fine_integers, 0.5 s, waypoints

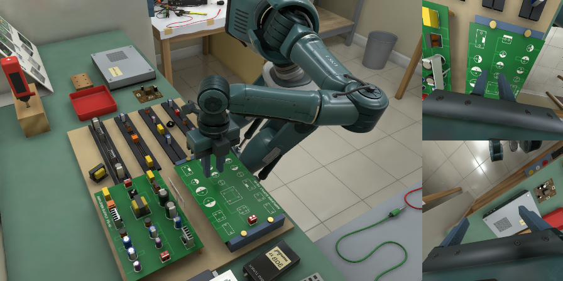R 401 -229 218, 0 0 -100, 0 100 0, 110. L 282 491 84, 0 1 -100, -94 -35 0, 25. Base. Camera 371 1035 656, -12 -74 -66, -99 15 0
40077,-22893,21797,-5,-31412,4,11000,28204,49148,8361,-25695,17893,110,2494,0,0,0

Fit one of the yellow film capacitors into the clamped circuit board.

40080,-22887,21809,-2,-31415,-6,11000,36733,31783,8336,-25841,17835,61,2494,-3,3,0
